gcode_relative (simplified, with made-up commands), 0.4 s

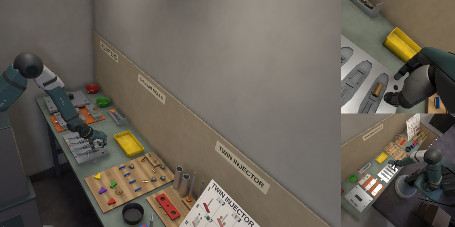R 80 -491 50, 4 0 -100, -5 -100 0, 19, tips 15 23 125, 15 70 126, 7 43 74. Base. Camera -973 -79 1069, 63 -53 -57, -57 -81 12

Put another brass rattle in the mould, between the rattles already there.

G91 G1 X-72.0 Y-58.2 Z9.3 A-0.5 B-4.9 C-13.8 S17.8
M100 (thumb) 0.0 1.1 0.0
